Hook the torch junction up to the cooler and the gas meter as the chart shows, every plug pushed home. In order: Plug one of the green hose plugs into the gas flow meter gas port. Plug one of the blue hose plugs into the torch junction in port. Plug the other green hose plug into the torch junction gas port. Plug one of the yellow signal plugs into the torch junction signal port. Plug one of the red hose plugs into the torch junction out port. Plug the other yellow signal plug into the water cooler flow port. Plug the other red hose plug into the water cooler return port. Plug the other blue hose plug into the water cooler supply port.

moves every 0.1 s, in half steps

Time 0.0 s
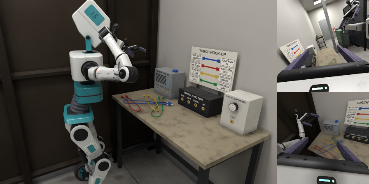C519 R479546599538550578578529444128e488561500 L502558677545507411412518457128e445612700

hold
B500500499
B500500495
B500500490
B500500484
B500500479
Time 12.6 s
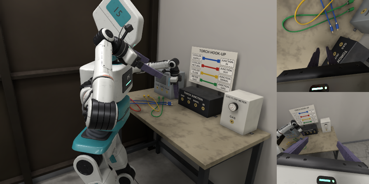C519 R519546469573550547537529412128e474561380 L576631609517598513536482591028e505582643

L467514567531536514500
L465512568532536516500
L466510564530536518500
L467510561529536521500
L466510564529536523500
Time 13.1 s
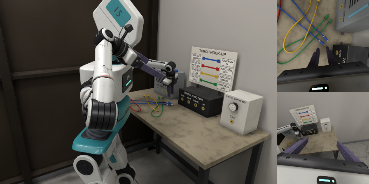C519 R519546469573550547537529412128e474561380 L566634628510592538571467562028e498570646

L465510562527536523500
L465508560526534526500
L465506560526534526500
L466506557527534528500
L464506558525532530500
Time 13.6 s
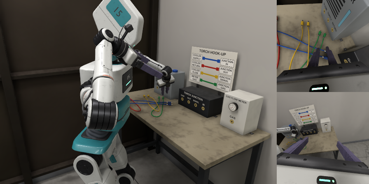C519 R519546469573550547537529412128e474561380 L556637645505582557593476526028e494559647

L467506553523530531500
L471502546520526528500
L475502538517522522500
L483502528511516518500
L490500517507510510500
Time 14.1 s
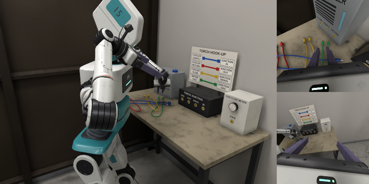C519 R519546469573550547537529412128e474561380 L549638656501572570600497501028e494553646

L494500508504504505500
hold
L501498502501500502500
L500500500
hold
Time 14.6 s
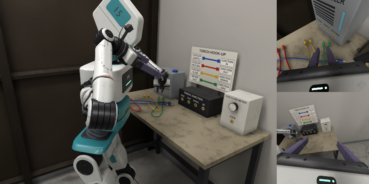C519 R519546469573550547537529412128e474561380 L548638657500570571600500499028e494553645

L500500500
L501502502
L501510510499502498500
L500520523496504499500
L500536546494508500500
